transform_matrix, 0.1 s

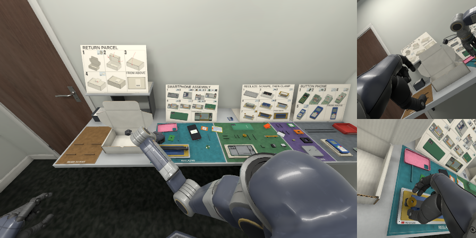R 567 -151 71, 0 0 -100, 65 -76 0, 41, tips 15 19 124, 24 75 125, 6 75 125, -10 40 66, -22 39 60. L 430 280 173, 64 -51 -57, -45 35 -82, 42, tips 15 -8 118, 15 -86 119, 7 -44 74, -10 -40 66, -21 -39 60. Base. Head -30 40. Camera 107 -42 664, 66 -38 -64, -50 -87 0
right matrix: 0.759 0.651 -0.001 0.567 0.651 -0.759 -0.002 -0.151 -0.002 0.001 -1.000 0.071; gripper: 0.041; thumb: 0.015 0.019 0.124; index: 0.024 0.075 0.125; middle: 0.006 0.075 0.125; ring: -0.010 0.040 0.066; little: -0.022 0.039 0.060
left matrix: -0.616 -0.453 0.645 0.430 -0.788 0.351 -0.505 0.280 0.002 -0.819 -0.573 0.173; gripper: 0.042; thumb: 0.015 -0.008 0.118; index: 0.015 -0.086 0.119; middle: 0.007 -0.044 0.074; ring: -0.010 -0.040 0.066; little: -0.021 -0.039 0.060
base: 0.000 0.000 0.000
head: -0.524 0.699

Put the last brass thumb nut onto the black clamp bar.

right matrix: 0.759 0.651 -0.001 0.566 0.651 -0.759 -0.003 -0.151 -0.003 0.001 -1.000 0.096; gripper: 0.040; thumb: 0.014 0.020 0.124; ring: -0.010 0.041 0.066; little: -0.021 0.039 0.059
left matrix: -0.616 -0.454 0.644 0.430 -0.788 0.352 -0.505 0.280 0.003 -0.818 -0.575 0.173; middle: 0.007 -0.043 0.073; little: -0.021 -0.039 0.059
head: -0.521 0.699
